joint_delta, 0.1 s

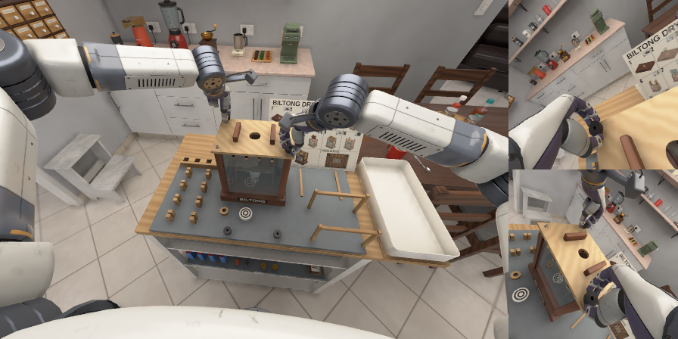R joints 82 37 -76 112 62 -74 46, 538 -51 314, 0 0 -100, 87 49 0, 20, tips 14 29 124, 24 63 125, 6 64 125, -10 43 56, -22 42 51. L joints 109 32 -115 88 71 -62 72, 673 165 313, -1 1 -100, -99 -16 0, 19, tips 16 -29 124, 24 -64 125, 6 -63 124, -10 -43 56, -22 -42 51. Torso joints 863. Base. Head 6 50. Camera 126 8 691, 64 7 -76, 11 -99 0

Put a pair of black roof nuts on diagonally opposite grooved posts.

R511439481508405339775485t503519494i499490497m500489496r500500499l501499501 L474555531483604629165485t502479493i497511496m500509496r500500500l500500500 B500500500
